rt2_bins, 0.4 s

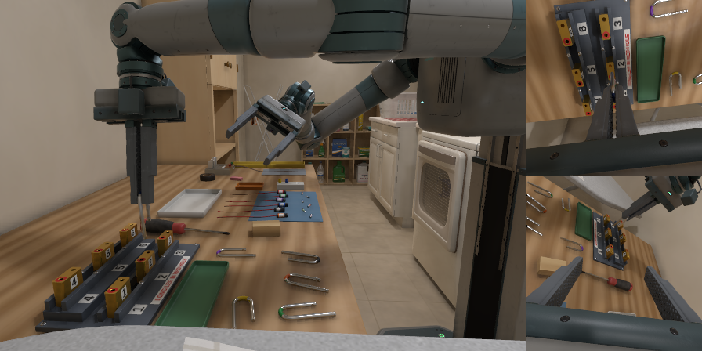R 599 49 184, 57 71 -41, 78 -30 55, 100. L 771 313 143, 1 23 -97, -99 10 2, 6. Camera 607 830 285, -5 -98 -22, -100 5 -2

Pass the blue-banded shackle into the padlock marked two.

0 128 128 128 128 128 128 56 130 131 115 132 127 123 255
